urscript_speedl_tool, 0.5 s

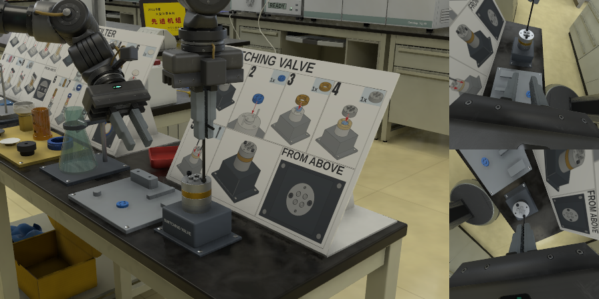R -31 238 805, 0 100 0, 89 0 45, 3. L -153 299 942, 48 62 -62, -79 0 -61, 24. Base. Camera 423, 0 32 95, 100 0 0

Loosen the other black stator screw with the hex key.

speedl(in_tool([-0.001, -0.001, -0.007, -0.01, 0.01, -1.59]), a=5) # right
rq_move(255) # right
speedl(in_tool([0.000, 0.000, 0.000, 0.00, 0.00, 0.00]), a=5) # left
rq_move(199) # left
set_base([0.000, 0.000, 0.000])
